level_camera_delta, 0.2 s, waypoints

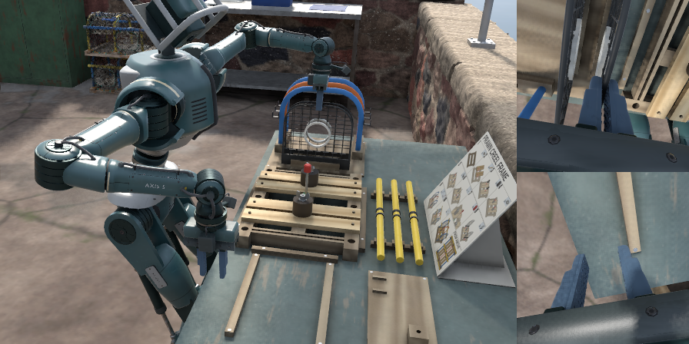R -89 705 971, 2 100 0, 98 -2 -20, 34. L 225 593 1797, -1 100 -4, -19 -4 -98, 5. Base. Camera 826, 1 43 90, 100 -2 0

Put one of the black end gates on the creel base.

R500500500 L500477499500500500495 B500500500
